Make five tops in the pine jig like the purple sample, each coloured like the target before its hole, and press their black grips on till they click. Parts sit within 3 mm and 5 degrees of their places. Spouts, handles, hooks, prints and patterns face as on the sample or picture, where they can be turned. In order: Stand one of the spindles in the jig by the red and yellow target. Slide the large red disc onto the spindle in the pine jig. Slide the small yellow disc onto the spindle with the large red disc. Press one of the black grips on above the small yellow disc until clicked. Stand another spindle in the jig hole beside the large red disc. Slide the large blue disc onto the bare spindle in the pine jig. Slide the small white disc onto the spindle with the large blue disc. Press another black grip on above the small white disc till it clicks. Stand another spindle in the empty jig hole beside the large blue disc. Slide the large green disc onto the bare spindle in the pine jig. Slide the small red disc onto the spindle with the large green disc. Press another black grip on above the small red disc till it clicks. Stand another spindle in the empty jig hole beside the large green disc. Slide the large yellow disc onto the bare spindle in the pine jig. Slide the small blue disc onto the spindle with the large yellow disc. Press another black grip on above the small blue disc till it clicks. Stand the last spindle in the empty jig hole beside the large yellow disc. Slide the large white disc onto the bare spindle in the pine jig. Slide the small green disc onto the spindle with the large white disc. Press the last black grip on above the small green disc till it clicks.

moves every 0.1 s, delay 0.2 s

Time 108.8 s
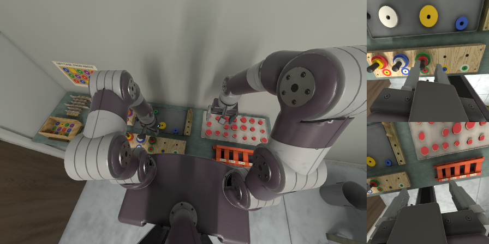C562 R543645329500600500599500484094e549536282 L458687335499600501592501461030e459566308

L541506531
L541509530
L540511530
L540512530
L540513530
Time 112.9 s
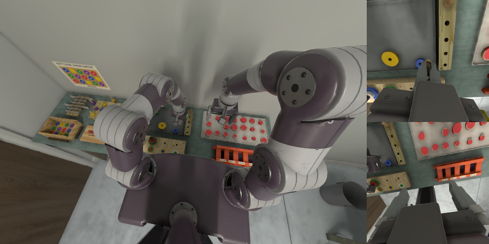C562 R543645329500600500599500484094e549536282 L493698355501600501592500461009e480582321

L466501461
L469502463
L472503466
L478502473
L484502481
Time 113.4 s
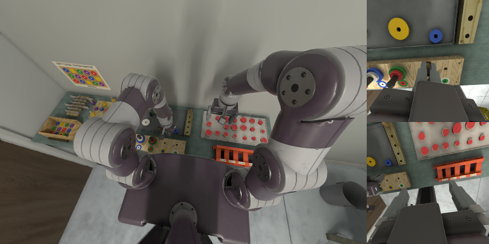C562 R543645329500600500599500484094e549536282 L477698335501600501592500461009e471575314

L492501490
hold
hold
hold
L499504493
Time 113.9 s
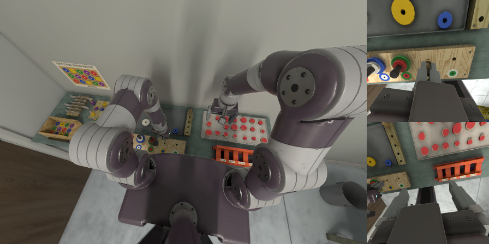C562 R543645329500600500599500484094e549536282 L471699329500600500592500461009e468574311

L497508489
L498508491
L499506497
L500506499
L500507499
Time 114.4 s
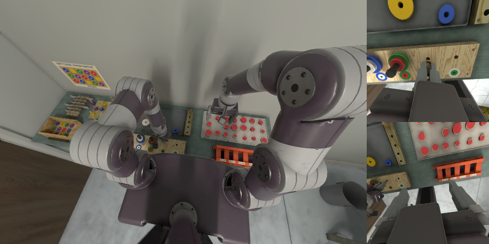C562 R543645329500600500599500484094e549536282 L470702326500600500592500461009e468576312

L500509499
L500511499
L500509499
L500506499e500507500
L500503499e499504499
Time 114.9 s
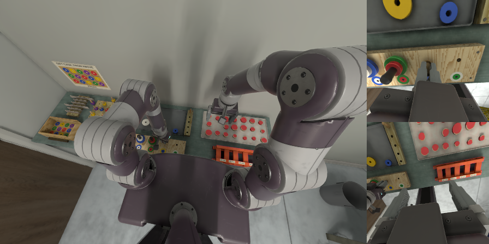C562 R543645329500600500599500484094e549536282 L470707326500600500592500461009e468581314

Le499501500
hold
hold
L500499499500500500515
hold
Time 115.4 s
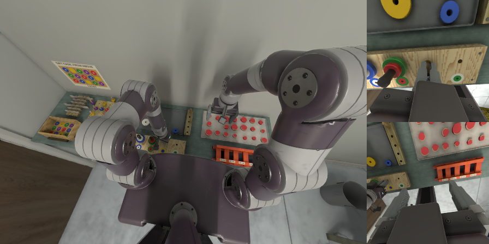C562 R543644329500600500599500484094e549535281 L470708326500600500592500461009e468582314

hold
hold
L500498499
L500492499
L500483501
L499475507
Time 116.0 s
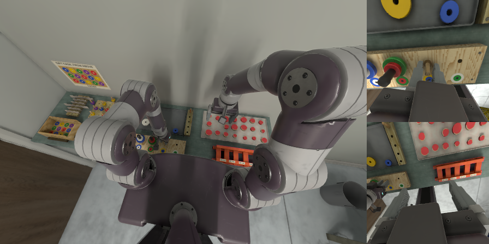C562 R543644329500600500599500484094e549535281 L470707326500600500592500461024e468582314

L497472515
L493483527
L491498539499500500540
L490510543499500500540
L490515543500500500526
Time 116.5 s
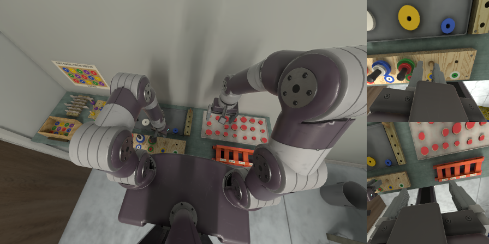C562 R543644329500600500599500484094e549535282 L468697335500600500592500461029e465573313

L490516540
L491515535
L493511527
L496507519
L498504510
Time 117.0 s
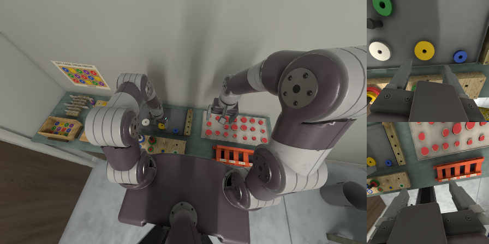C562 R543644329500600500599500484094e549535281 L463705355501600499592499460071e462584324

hold
hold
hold
hold
L501509500
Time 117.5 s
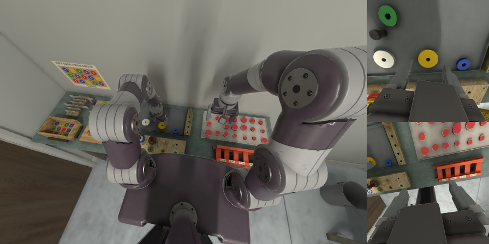C562 R543644329500600500599500484094e549535281 L462707359500600500592500460071e461587327

L501518501
L500523501
L500523500
L500516499
L500509499
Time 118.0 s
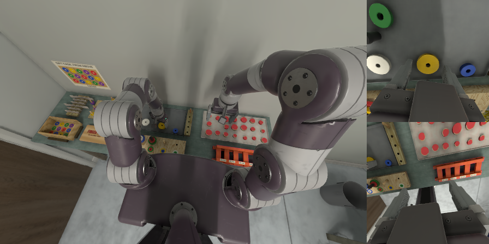C562 R543644329500600500599500484094e549535281 L462715360500600499592500460071e461593329

hold
hold
hold
hold
L501499499500500500460
L501499499500500500460
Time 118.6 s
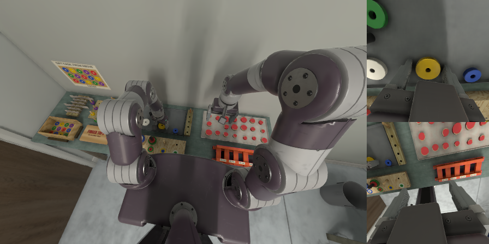C562 R543644329500600500599500484094e549535281 L462718360500600500592500460071e461598331

L500499499500500500460
L500499499501500500490
L500498499501500500490
L500490498500500500490
L501480497
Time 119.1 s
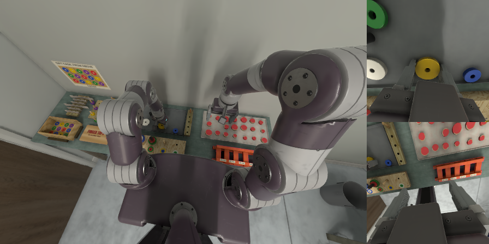C562 R543644329500600500599500484094e549535281 L462718360500600500592500460054e461597330

L504470489500499500500
L507464479500497500500
L511465467499496500500e507466474
L514471459499495500500
L514480456499495500500
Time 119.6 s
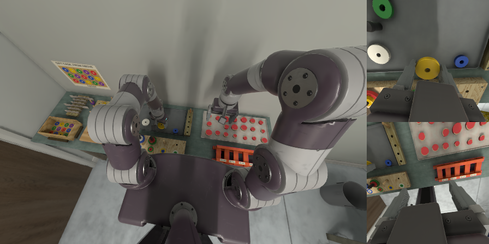C562 R543644329500600500599500484094e549535281 L464705354500600501593500463054e462586325

L514486457499495500500
L511492465499495500500
L508496475499496500500
L504498486
hold
